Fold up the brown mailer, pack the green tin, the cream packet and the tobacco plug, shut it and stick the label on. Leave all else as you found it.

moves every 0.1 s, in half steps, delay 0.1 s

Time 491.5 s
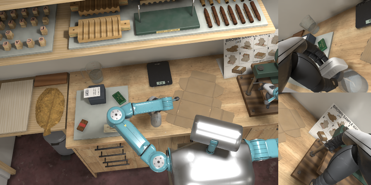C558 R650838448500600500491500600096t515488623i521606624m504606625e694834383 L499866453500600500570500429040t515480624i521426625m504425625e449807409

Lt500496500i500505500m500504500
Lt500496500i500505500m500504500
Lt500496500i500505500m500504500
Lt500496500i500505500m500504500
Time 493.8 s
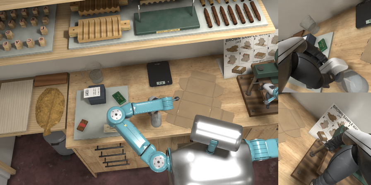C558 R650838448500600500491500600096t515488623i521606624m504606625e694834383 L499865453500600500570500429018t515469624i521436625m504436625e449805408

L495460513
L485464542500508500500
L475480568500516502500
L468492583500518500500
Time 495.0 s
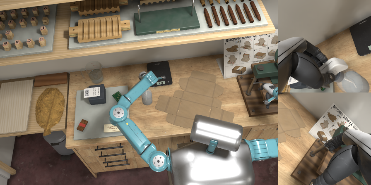C558 R650838448500600500491500600096t515488623i521606624m504606625e694834383 L483858497500600499545499411018t516469624i521436625m504436625e453809413

L470498586502518500500
L472498586502518500500
L472500582502518498500
L479512559502514500500
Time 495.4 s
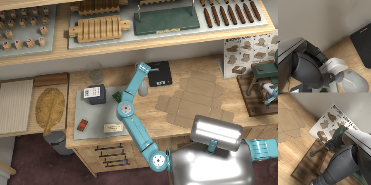C558 R650838448500600500491500600096t515488623i521606624m504606625e694834383 L476858514500600499533499406018t516469624i521436625m504436625e463813421

L489524534502508500500
L497524516
L499516506
hold
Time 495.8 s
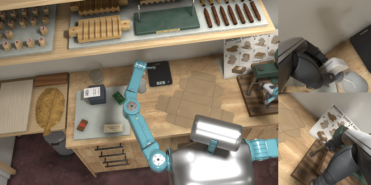C558 R650838448500600500491500600096t515488623i521606624m504606625e694834383 L475863519500600499529499404018t516469624i521436625m504436625e468817424

hold
hold
hold
hold
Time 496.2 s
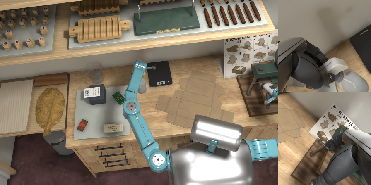C558 R650838448500600500491500600096t515488623i521606624m504606625e694834383 L475863519500600500529500404018t516469624i521436625m504436625e468817424

L500502500
L500508500
L500510498
L500508498
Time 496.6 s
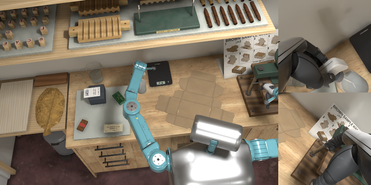C558 R650838448500600500491500600096t515488623i521606624m504606625e694834383 L475865519500600500530500404018t516469624i521436625m504436625e467818424

hold
hold
Lt502476491
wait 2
L500502500t501488496i500509497m500505498
Lt501500500i500501500m500501500
Lt500501500i500499500m500499500
Lt500501500i500498500m500498500
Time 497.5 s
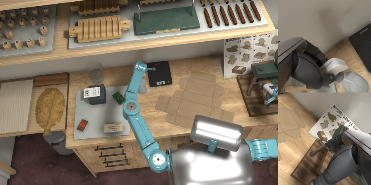C558 R650838448500600500491500600096t515488623i521606624m504606625e694834383 L475866519500600500530500404021t516472624i521436625m504436625e467818424

Lt500501500i500497500m500497500
Lt500501500i500497500m500497500
Lt500509500i500492500m500492500
Lt500516499i500488500m500487500
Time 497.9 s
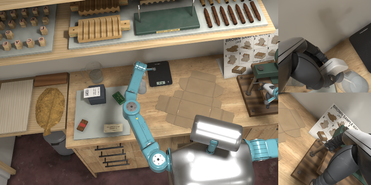C558 R650838448500600500491500600096t515488623i521606624m504606625e694834383 L475866519500600500530500404026t515474624i521432625m504432625e467818424

Lt500521499i500484500m500484500
Lt500516500i500484500m500484500
hold
hold
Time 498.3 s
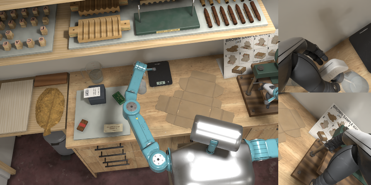C558 R650838448500600500491500600096t515488623i521606624m504606625e694834383 L475866519500600500530500404066t515494624i521413626m504414625e467818424

hold
hold
L500494500t500499500
L500484500
L502468500
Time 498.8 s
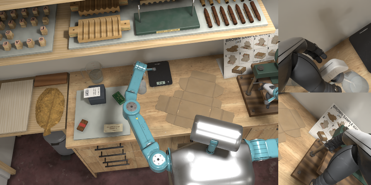C558 R650838448500600500491500600096t515488623i521606624m504606625e694834383 L475865519500600500530500404070t515496624i521411626m504411625e467818424

L502450500
L509438496
Re500500500 L521438486498502498500e500462492
R496506499t500505501i500495501m500494500 L542452474497506497500
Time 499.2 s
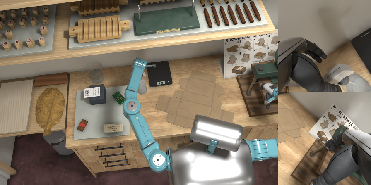C558 R650838448500600500491500600096t515488623i521606624m504606625e694834383 L476854519500600500529500404070t515495624i521411626m504411625e468812424

R486516499498502502500t500511501i500489501m500489500 L564474460495510495500
R472532498497504503500t500511501i500488501m500488500 L577494453495512493500
R456552497495506505500t500513500i500488500m500488500 L580500450495512493500
R442566496492508509500t500512500i500489500m500488500 L580500450493512492500
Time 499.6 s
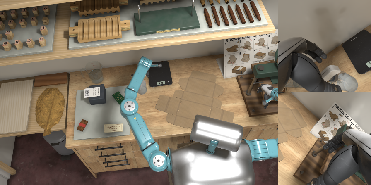C558 R646843447499600499493501600080t515499624i521593626m504595625e694835383 L490850510504600497522496403070t515495624i521411626m504411625e464809420

R437574497492508509500t500512500i500489500m500488500 L582500450493512492500e497486495
R440578502494510509500t500512500i500489500m500488500 L580506452493512492500
R448582512494510509500t500501500i500498500m500496500e493358492 L577514453493512492500
R460584524492510510500t500507499i500496499m500498499 L563534464491512492500
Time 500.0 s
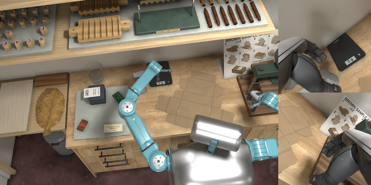C558 R634859447493600493499507600051t515514624i521579626m504580625e694816381 L507850499508599492514491401070t515495624i521411626m504411625e463807420

R467588538492508510500t500500499i500497500m500498500 L540564484491512492500
R475588550494508511500t500504500i500495500m500495500 L522588503493512492500
R479588551494508511500t500503500 L510598508493512492500e502550511
R481588549494510509500t500507500i500496500m500498500 L504598509493512492500e501548506
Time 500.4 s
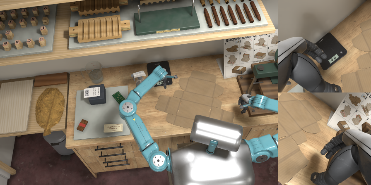C558 R627878455486598487505514599045t515516624i521576625m504576625e686802396 L515865496512598486504486401070t515495624i521411626m504411625e464815422

R481588549494510509500t501517497i500489498m500496499 L504596509495512493500e506552509
R482588547494508509500t500500501i500499500m500499500 L504598511495512493500e510556510
R485584542494508509500t500496501i500503500 L506598511495512493500e514556509
R489576530 L504596509495510493500e517556508
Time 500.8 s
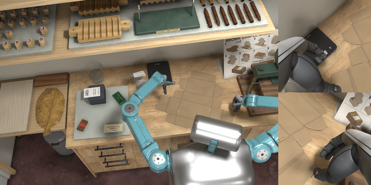C558 R623896464479596482510520597033t516524624i521570625m504574625e678805412 L516885498515597481495481402070t515495624i521411626m504411625e466827424

R494562517 L503588507495508493500
R498546508502502502500e487524524 L501576504497506495500
R502530502e486508517 L502562502
R502516500 L502546502
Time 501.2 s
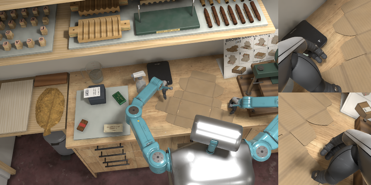C558 R621908467477595482512522597040t515520624i521574625m504574625e674810418 L517903499518596477488479403070t515495624i521411626m504411625e470836425

L500532500
L500516500
R500500500
hold
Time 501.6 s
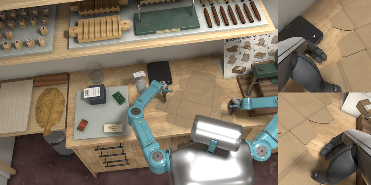C558 R622909467477596482512521597040t515520624i521574625m504574625e674810419 L517909499518596477488479403070t515495624i521411626m504411625e471839425

hold
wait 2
R500502500 L500502502
R500506502 L499506504
R499510504 L501510504
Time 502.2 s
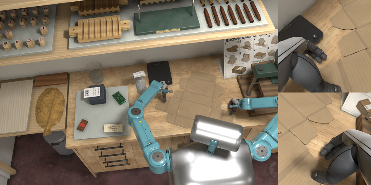C558 R622910467477596482512521597040t515520624i521574625m504574625e674811419 L517909500518596477488479403070t515495624i521411626m504411625e472839425

R499512504 L502510502
R500512502e492502509 L500512502
R500512500e490498510 L500512500
R500510500e490496508 L500512500
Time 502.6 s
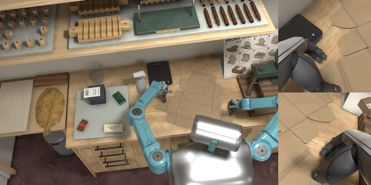C558 R622913468477596482512521597040t515520624i521574625m504574625e672811421 L517912500518596477488479403070t515495624i521411626m504411625e473841425

R500512498 L500512500
R500510500 L500512500
R500500500 L500500500
R500498498m500502501
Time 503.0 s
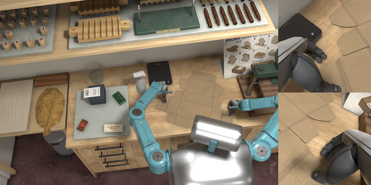C558 R622913468477596482512521597039t515520624i521574625m504574625e671811421 L517913500518596477488479403070t515495624i521411626m504411625e472842425

Rm500502501 Lm500499501
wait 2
Lm501499501
R500502500 L499502496
R499504496 L496504489
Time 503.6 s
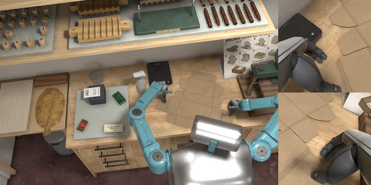C558 R622913467477596482512521597040t515519624i521574625m504574625e672811421 L517912500518596478489479403070t515495624i521411626m504411626e472842425

R496506489500498498500 L494508478m500499500
R494506482 L491508467
R494504480498498500500 L488508461498498500500
R496504483498496502500m499501501 L486506460
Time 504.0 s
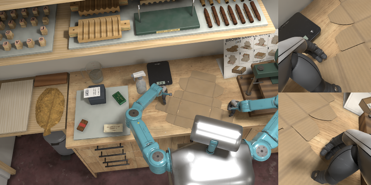C558 R621913465478596483511520597040t515519624i521574625m504575625e673812420 L515912495518596479489481403071t515495624i521411626m505408625e466841423

R497504487 L486506460496496501500m499502500
R496504489498496500500 L487506456496494501500
R498506489498494500500 L488506450496494499500m499503500
R496506489498494502500m500500501 L487506446498494500500m499503501e461488473
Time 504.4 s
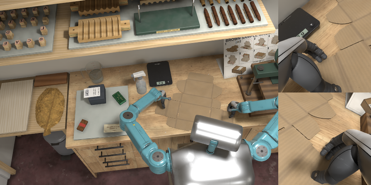C558 R620913463479596482507520598040t515519624i521574625m503575625e673812420 L513913485519596479492480402070t515495624i521411626m504410625e458839418

R497506487498494502500 L486506442498494500500
R495506487498494502500 L484506439496494501500m499502501
R495506487498492500500 L485506437496492501500
R493506486498492500500m501500502 L485506435496492499500
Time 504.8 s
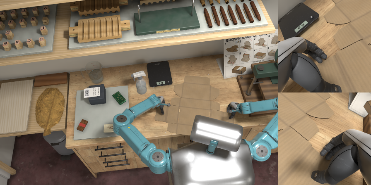C558 R620913461480596481502520598040t515519624i521574625m504574625e674812419 L510913473520596480497481402070t515495624i521411626m504411625e450838412

R493506486498492502500 L487506434496492499500
R492506488498494502500 L487506434496492499500
R492506488498494502500 L489506434496494499500
R490506488498494502500m500502501 L489506438496494501500e472496468
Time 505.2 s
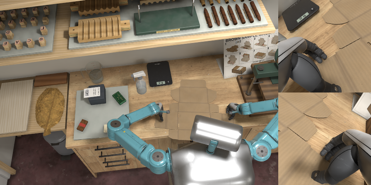C558 R618913460480596480499520598039t515519624i521574625m504573626e674811419 L508912462521596481501480402070t515495624i521411626m504411625e442838404

R488506487498494500500 L490506441496494501500e476496470
R488506487498494500500m500503501 L491506445496494499500e480500471
R490506488498494502500 L492506449498494500500m499500500e483502474
R492506490498494502500 L493506454498494500500
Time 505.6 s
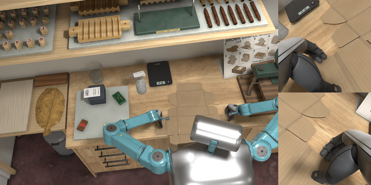C558 R617913458481596479495520598039t515519624i521574625m504574626e674812419 L506913451522596482505481402070t515495624i521411626m504411625e438838398

R494506491498494502500m500503501 L496506460496496499500
R493506492 L496506469496496499500
R493506492 L497506475m500501500
R493506492498498500500m500503501 L496506481
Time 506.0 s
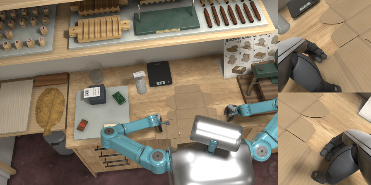C558 R616913457481596479492520598040t515519624i521574625m504574625e673812420 L506913445522596483507481402070t515495624i521411626m503411625e436838394

L497506487496498501500
Lm500500501
hold
hold
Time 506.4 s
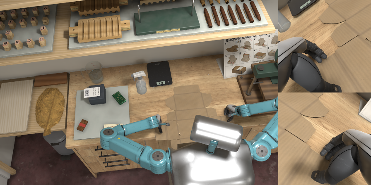C558 R615913456482596479492520598040t515519624i521574625m504575625e673812420 L505913443522596482508480402070t515495624i521411626m504411625e435838394

R498492498 L494490501
R498478500 L489476506
R498452502m500501500 L488466510
R499434504m500498499 L490466510
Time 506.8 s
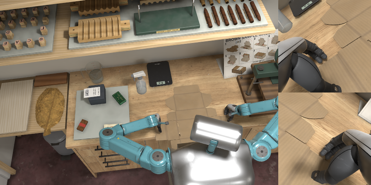C558 R615908456482596478492521598041t515519624i521574625m504577626e673807418 L503909444522596481508479403070t515495624i521411626m504411626e434836392

R499424504 L492478507
R499426504e478422479
R499442504e477436483
R499462504e489464485
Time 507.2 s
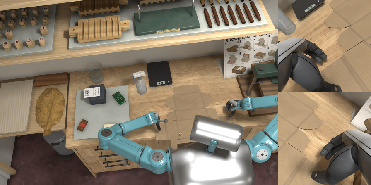C558 R615894457482596478492520598040t515519624i521574625m504575625e670793414 L502906445522596481508479403070t515495624i521411626m504411626e434835392

R500484500e500488492
R500496500e500498498
hold
hold
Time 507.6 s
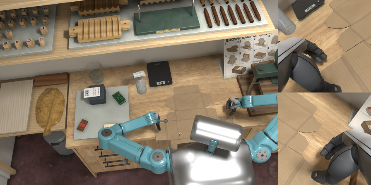C558 R615892457482596478492521597040t515519624i521574625m504575625e670791413 L502906445522596481508479403070t515495624i521411626m504411626e434835392

R500500500
L500500502
L499500504 B499500500
L498500508 B497499500
L498500510 B495499500
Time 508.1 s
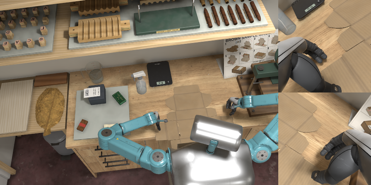C558 R615892457482596478492521597040t515519624i521574625m504575625e670791412 L502906445522596481509479403070t515495624i521411626m504411626e434835392

L498498512 B493499500
L495498515 B492499500
L494500519 B491498500
L493500521 B490498499
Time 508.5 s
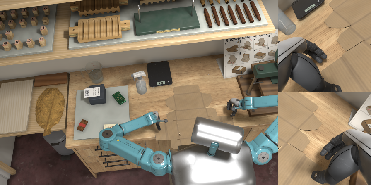C558 R616891453482596478492521597040t515519624i521574625m504575625e671791409 L502906445522596481508479403070t515495624i521411626m504411626e436835389

L493500523 B488498499
L493500525 B487498500
L490500527 B486497500
L490500529e506492511 B486497499
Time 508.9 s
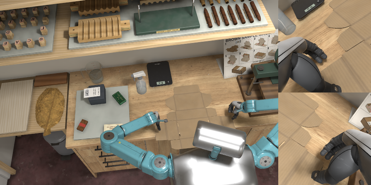C558 R618891449482596478492521597040t515519624i521574625m504575625e673791403 L502906445522596481508479403070t515496624i521411626m504411626e438834386

L491500531 B485497499
L491500531 B485497500
L491500531 B484497500
L489500532 B484497500
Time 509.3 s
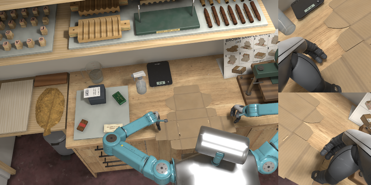C558 R620892442482596478492521597040t515519624i521574625m504575625e675791396 L503906445522596481508479403070t515495624i521411626m504411626e442834382

L489500532 B484497499
L491500531 B485497499
L491500531 B485497499
L489500530 B485497500
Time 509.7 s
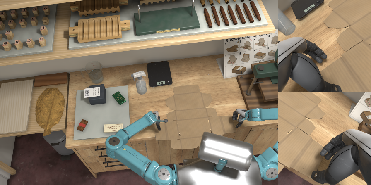C558 R622892435482596478492521598040t515519624i521574625m504575625e677791389 L503906445522596481508479403070t515495624i521411626m504411626e446834379

L490500529 B486498500
L493500525 B487498500
L493500525 B488498500
L493500523 B489498500
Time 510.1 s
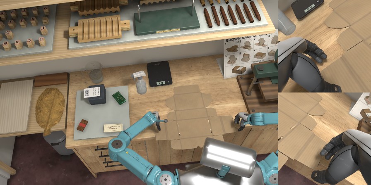C558 R623891429482596478492521598040t515519624i521574625m504575625e678791384 L503906445522596481508479403070t515496624i521411626m504411626e450834375

L494500519 B491498499
L495500515 B492498499
L497500516e505492507 B493499500
L498500512 B494499500
